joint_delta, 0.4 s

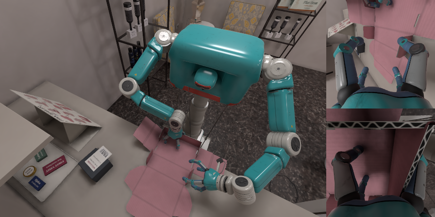R joints 62 25 -86 102 60 -78 -42, 340 -52 863, 4 1 -100, -70 71 -2, 97, tips 0 -55 123, 55 0 123, 0 55 124, -53 0 123. L joints 46 33 -37 71 101 -72 -18, 515 106 981, -6 -80 -60, -77 42 -48, 96, tips 0 54 124, 54 0 123, 0 -55 123, -54 0 123. Torso joints 554. Base. Camera 745 63 1696, -56 -27 -79, -44 90 1

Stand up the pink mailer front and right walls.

R493486493455524504467498t500501501i499500500m500499500r496500502 L466447581399602544582501t500500499i499500500m500500500r500500500
